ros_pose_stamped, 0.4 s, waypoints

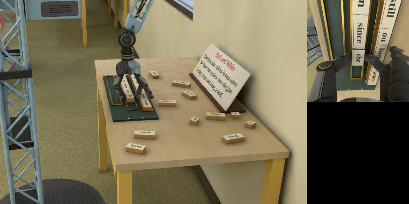R 412 15 42, 5 0 -100, 99 -17 5, 31, tips 0 -28 175, 30 99 175, 0 27 177, -30 99 175. Base. Camera -131 -1734 754, 33 87 -38, 94 -35 2
pose: {position: {x: 0.4120, y: 0.0148, z: 0.0423}, orientation: {x: 0.763, y: 0.646, z: 0.018, w: 0.015}}
gripper: {position: 0.0309}
thumb: {thumb_x: 0.0000, thumb_y: -0.0277, thumb_z: 0.1755}
index: {index_x: 0.0303, index_y: 0.0992, index_z: 0.1750}
middle: {middle_x: 0.0000, middle_y: 0.0265, middle_z: 0.1775}
ring: {ring_x: -0.0303, ring_y: 0.0994, ring_z: 0.1748}
base: {forward: 0.0000, left: 0.0000, turn_left: 0.000}

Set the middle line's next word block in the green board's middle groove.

pose: {position: {x: 0.4120, y: 0.0148, z: 0.0363}, orientation: {x: 0.763, y: 0.646, z: 0.014, w: 0.015}}
gripper: {position: 0.0321}
thumb: {thumb_x: 0.0000, thumb_y: -0.0287, thumb_z: 0.1755}
index: {index_x: 0.0303, index_y: 0.0991, index_z: 0.1751}
middle: {middle_x: 0.0000, middle_y: 0.0277, middle_z: 0.1775}
ring: {ring_x: -0.0303, ring_y: 0.0992, ring_z: 0.1749}
base: {forward: 0.0000, left: 0.0000, turn_left: 0.001}
